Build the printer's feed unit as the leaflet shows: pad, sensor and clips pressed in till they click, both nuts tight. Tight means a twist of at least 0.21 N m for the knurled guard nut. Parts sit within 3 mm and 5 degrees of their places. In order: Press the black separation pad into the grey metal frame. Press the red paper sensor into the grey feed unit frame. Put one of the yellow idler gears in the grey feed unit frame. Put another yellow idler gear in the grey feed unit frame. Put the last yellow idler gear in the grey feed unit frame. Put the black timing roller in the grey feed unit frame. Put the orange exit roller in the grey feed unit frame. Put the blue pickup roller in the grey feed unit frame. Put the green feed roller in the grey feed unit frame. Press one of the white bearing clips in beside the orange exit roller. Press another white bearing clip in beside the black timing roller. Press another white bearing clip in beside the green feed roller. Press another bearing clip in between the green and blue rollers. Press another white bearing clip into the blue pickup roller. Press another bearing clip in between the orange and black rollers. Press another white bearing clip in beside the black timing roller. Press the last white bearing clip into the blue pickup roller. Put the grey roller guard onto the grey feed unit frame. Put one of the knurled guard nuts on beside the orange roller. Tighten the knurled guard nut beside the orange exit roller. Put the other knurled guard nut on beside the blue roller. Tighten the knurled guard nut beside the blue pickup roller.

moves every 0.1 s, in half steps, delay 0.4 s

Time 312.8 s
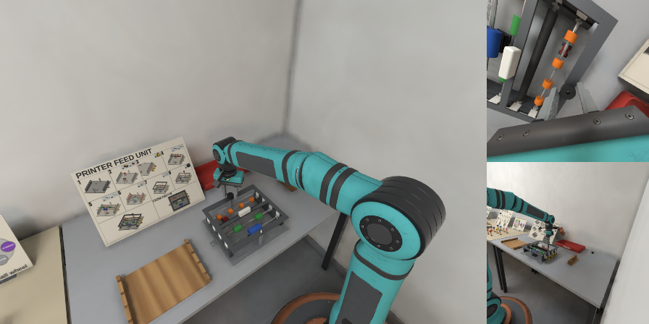C538 R483679419501600500401501513036

R501498498500372500500
R501498498500374500500
R501498498499374502500
R501498498497374500500
R501498498498372499500
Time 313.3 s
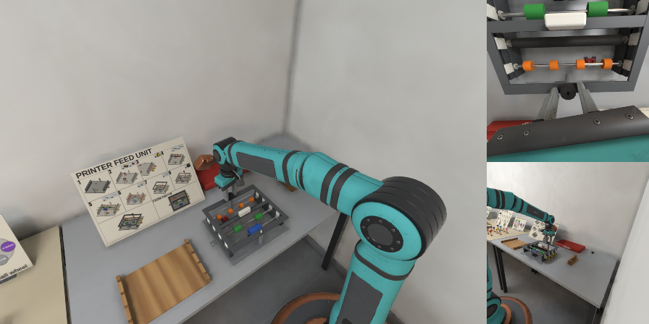C538 R483679419500600500438500421036

R501498498500374500500
R501498498500374500500
R501496498500374500500
R501498498498372499500
R498498499498372499500
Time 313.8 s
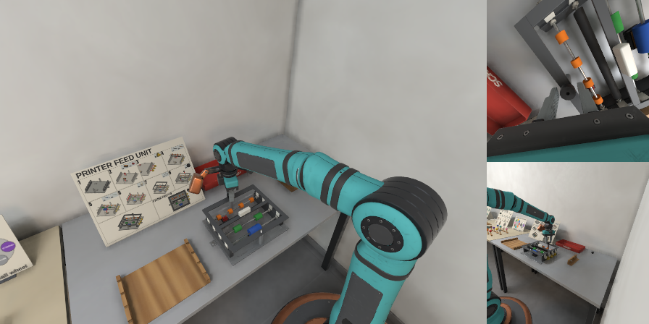C538 R484679419500600500537500407036

R500498500498374499500
R501498498500382500500
R501498498501420498500
R501498498501470498480
R501498498501536498500
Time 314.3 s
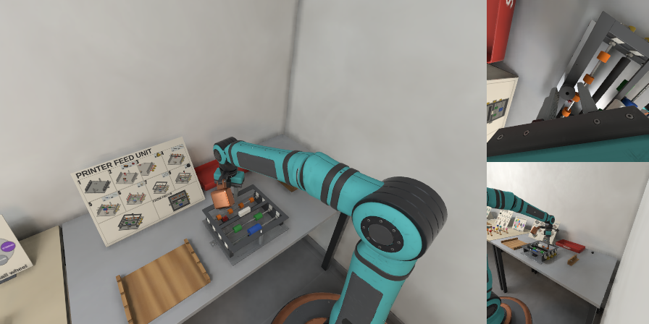C538 R483679419500600500599500485036

R501498498500590500500
R501496498500620500500
R501498498500628500500
R501498498502628501500
R501498498502628501500
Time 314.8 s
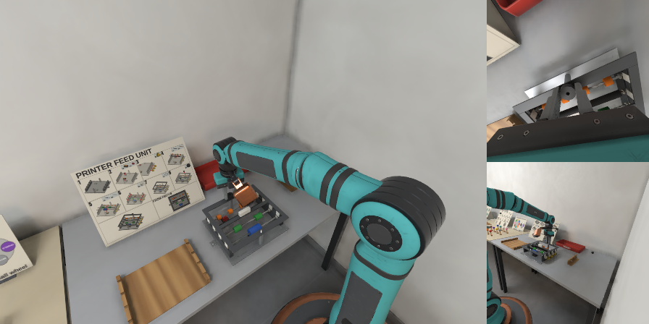C538 R483679419500600500593500537028

R501498498502626501500
R501498498500626500500
R501498498500626500500
R501498498502628501500
R501498498502628501500
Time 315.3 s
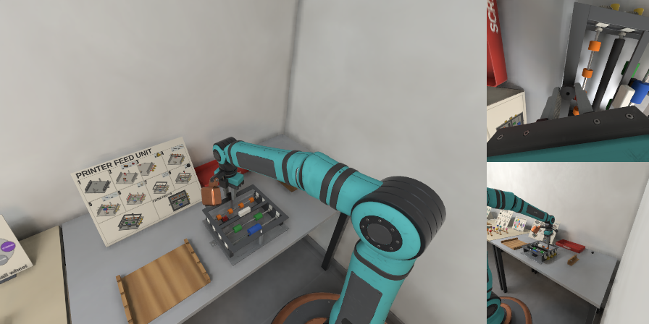C538 R483679419500600500584500445027

R501498498500628500500
R501498498500626500500
R501498498501626498500
R501498498501626498500
R501498498501628498500
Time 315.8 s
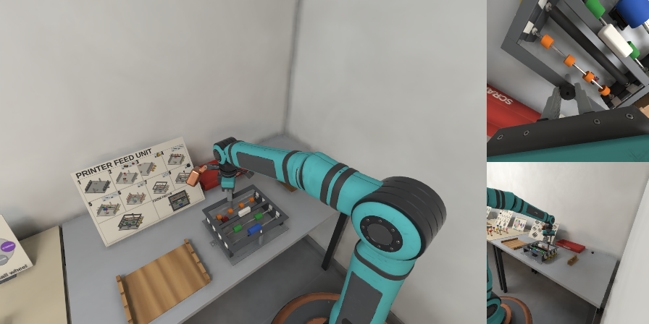C538 R483679419500600500495500400027

R501498498501628498500
R501498498501628498500
R501498498501626498500
R501498498500626500500
R501498498500626500500
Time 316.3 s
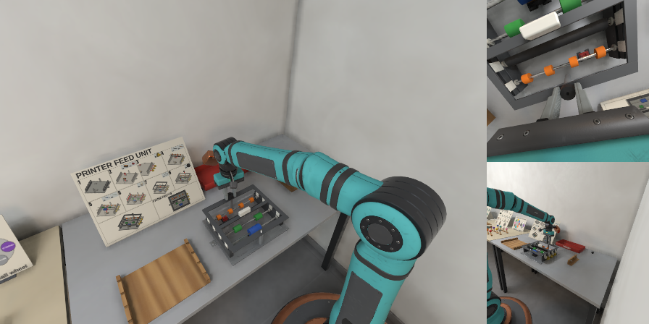C538 R483679419500600500412500453027

R501498498500628500500
R501498498500628500500
R501498498498626499500
R501498498498626499500
R501498498500626500500
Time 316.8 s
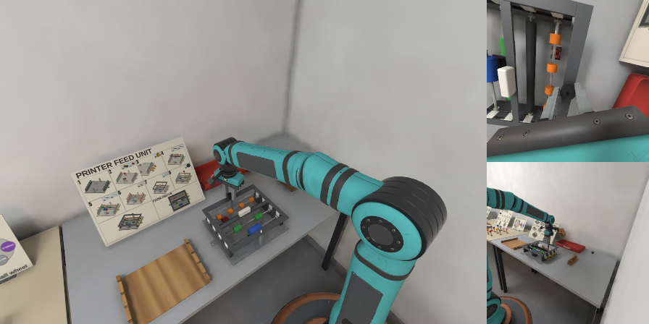C538 R483679419500600500421500561027

R501498498500628500500
R501498498498620499500
R501498498498582499500
hold
R501498498500508500500
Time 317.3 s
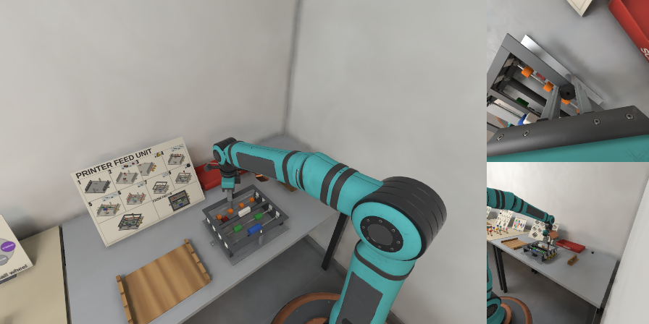C538 R483680419500600500512500599027

hold
hold
R501498498500454500510
R501498498500408500500
R501498498500378500500
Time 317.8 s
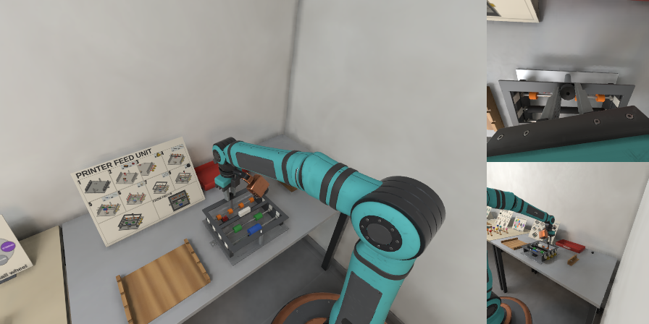C538 R483680419500600500564500577027

R501498498500374500500
R501498498500372500500
R501496498500372500500
R501496498502372501500
R501496498502374501500
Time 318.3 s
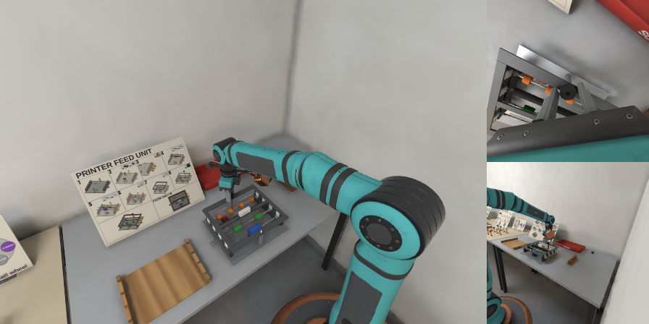C538 R483680419500600500512500599037

R501498498502374501500
R501498498500374500500
R501498498500372500500
R501498498500372500500
R501498498500372503500
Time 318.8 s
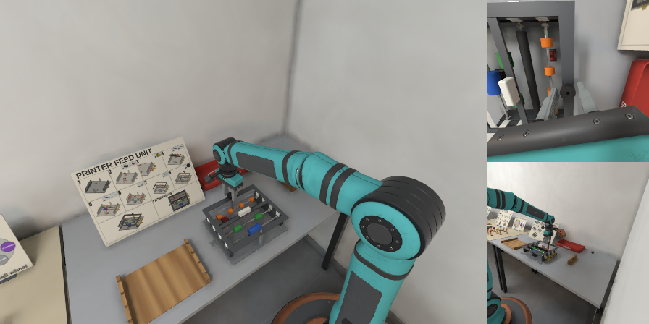C538 R483679419500600500420500561037

R501498498499374502500
R501498498499374502500
R501498498500374500500
R501496498500374500500
R501496498499372502500
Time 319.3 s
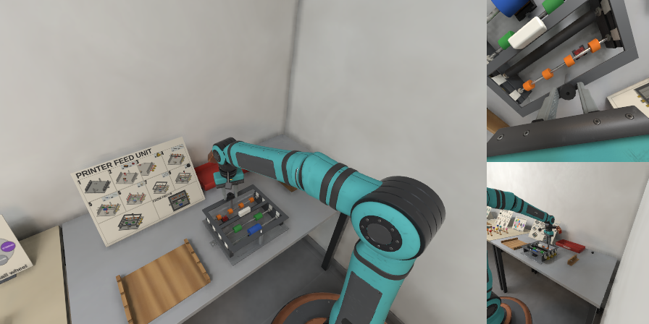C538 R483680419500600500408500462037

R501498498499372502500
R501498498499374502500
R501498498500374500500
R501498498500374500500
R501498498500372500500
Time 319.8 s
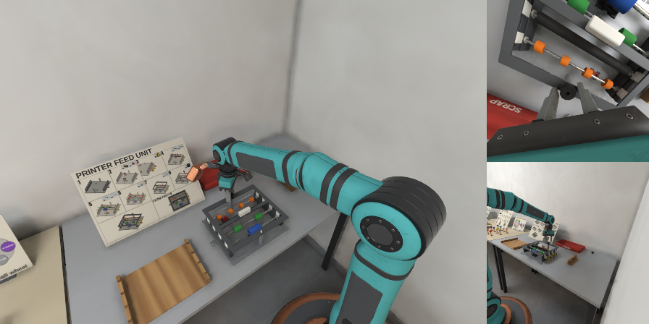C538 R483679419500600500486500401037

R501498498498372499500
R501498498498374499500
R500498500498374499500
R501498498500374500500
R501498498501380498500
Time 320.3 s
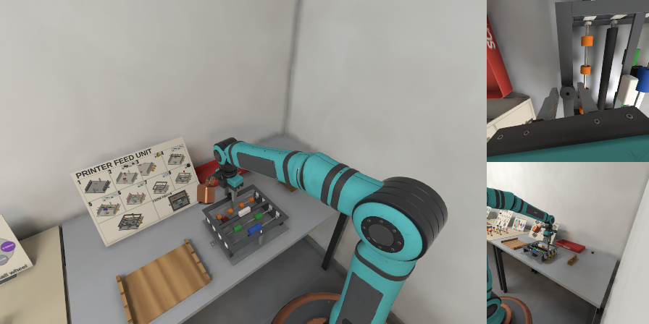C538 R483680419499600500571501430037

R501498498501418498500
R500496497500470500479
R500498497500538500500
R501498498500590500500
R501498498500620500500
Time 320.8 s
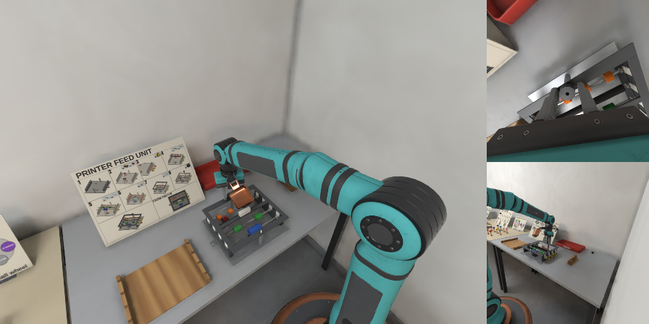C538 R484680419500600500597501525037

R501498498500628500500
R501498498500628500500
R501498498500628500500
R501498498500626500500
R501498498500626500500
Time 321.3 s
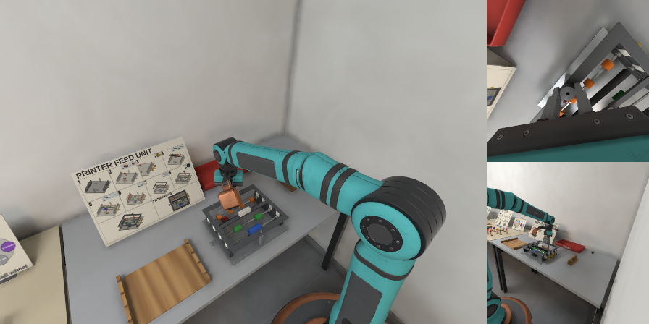C538 R483680419500600500599500484027

R501498498500626500500
R501498498500628500500
R501498498500628500500
R501498498500628500500
R501498498500626500500
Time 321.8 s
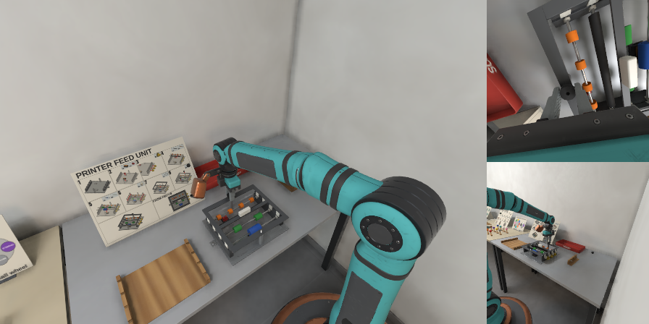C538 R483680419500600500546500411027

R501498498500626500500
R501498498500626500500
R501498498500628500500
R501498498501628498500
R501498498501628498500
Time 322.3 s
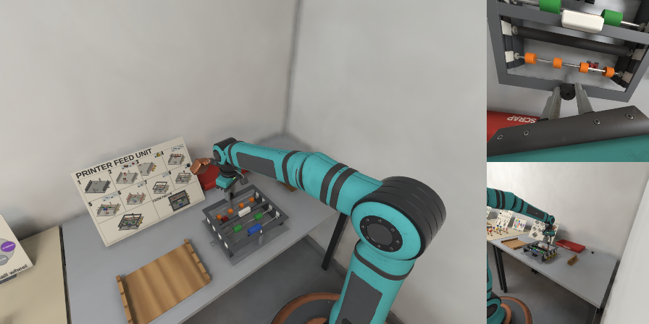C538 R483680419500600500438500421027

R501498498501626498500
R501498498501626498500
R501498498500626500500
R501498498500628500500
R501498498500628500500
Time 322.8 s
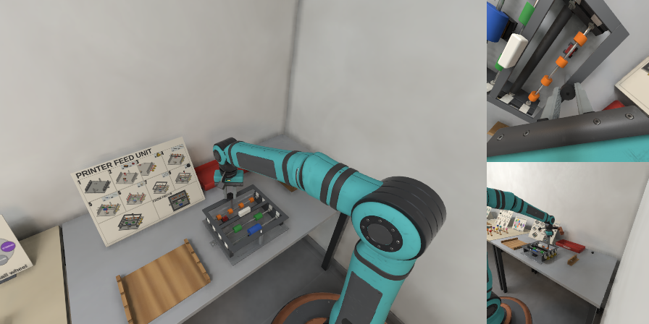C538 R483680419500600500401500514027

R501498498500626500500
R501498498500626500500
R501498498500626500500
R501498498500628500500
R501498498500620500500
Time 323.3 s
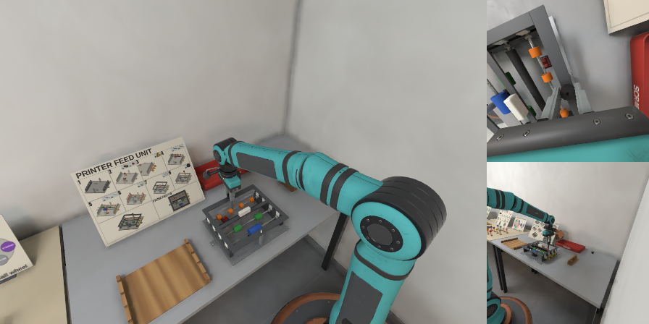C538 R483680419500600500462500592027

R501498498500582500500
hold
hold
hold
hold
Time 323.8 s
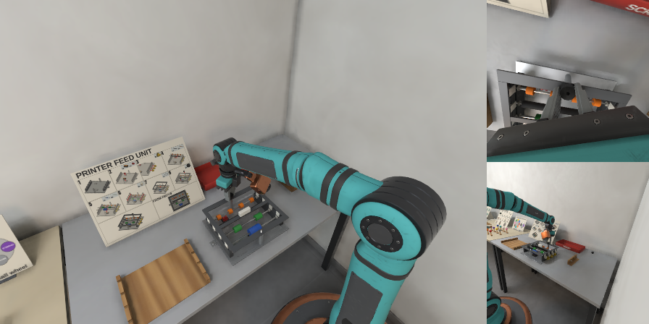C538 R483680419500600500557500582027

R501498498500454500510
R501498498500408500500
R501498498500378500500
R501498498500374500500
R501498498500372500500
R501498498501372498500
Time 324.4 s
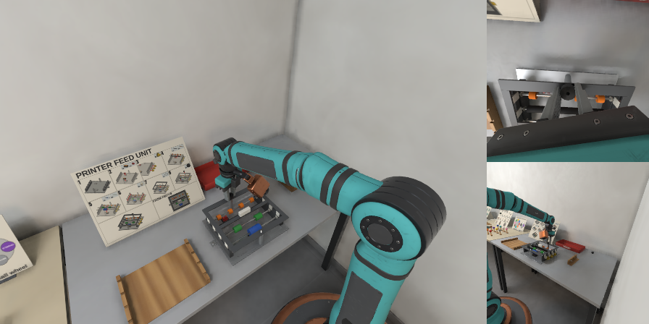C538 R483680419500600500562500578027

R501498498501372498500
R501498498502374501500
R501496498502374501500
R501496498502374501500
R501498498500372500500
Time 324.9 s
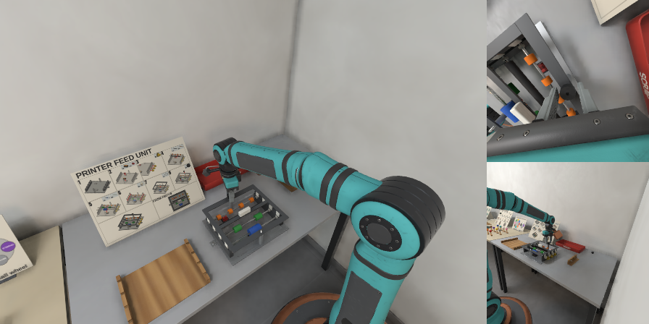C538 R483680419500600499471501596037

R501498498500372500500
R501498498499374502500
R501496498499374502500
R501498498499374502500
R501498498502374501500
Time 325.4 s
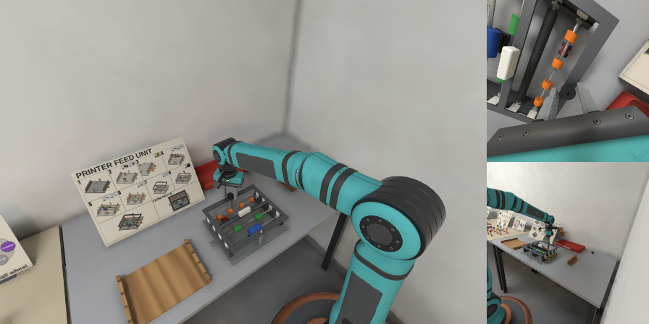C538 R483680419500600500403500523037

R501498498502374501500
R501496498500372500500
R501498498498372499500
R501498498497374500500
R501498498497374500500
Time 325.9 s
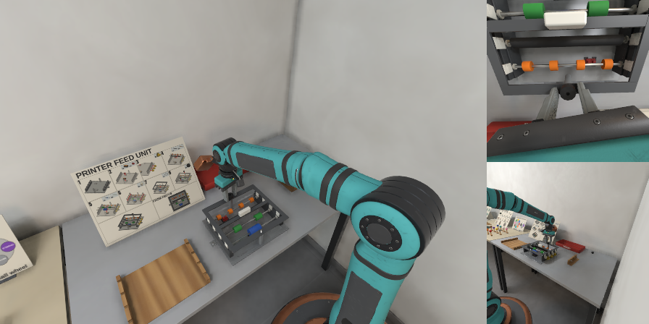C538 R483680419500600500438500421037

R501498498500374500500
R501498498500372500500
R501498498500372500500
R501498498498374499500
R500498500498374499500
